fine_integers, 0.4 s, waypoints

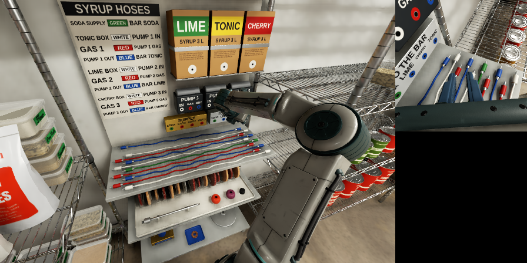R 555 -346 129, 30 -65 -70, -91 -41 -1, 18. Base. Head -23 34. Camera 5 115 531, 76 -33 -56, -39 -92 0
55525,-34639,12891,21549,-13988,9108,1776,0,0,0,-4053,5938

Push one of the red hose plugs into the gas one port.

59061,-37751,8397,19018,-16481,8006,1776,2,0,1,-4044,5945
